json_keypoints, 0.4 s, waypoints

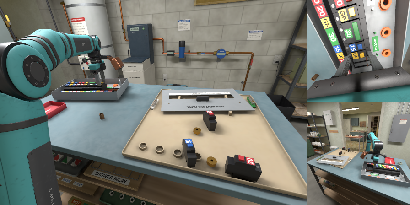R 621 521 970, 0 -1 -100, 84 54 0, 53. Base. Camera 191 -280 1268, 66 57 -49, 63 -78 -6
{"arm": {"points": [621.4, 521.4, 1089.9, 590.4, 501.1, 970.1, 651.8, 540.4, 969.7]}, "base": [0.0, 0.0, 0.000]}

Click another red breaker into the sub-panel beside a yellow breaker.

{"arm": {"points": [602.1, 363.4, 1120.3, 573.0, 340.6, 1000.5, 630.2, 385.9, 1000.2]}, "base": [-0.2, -0.2, 0.000]}
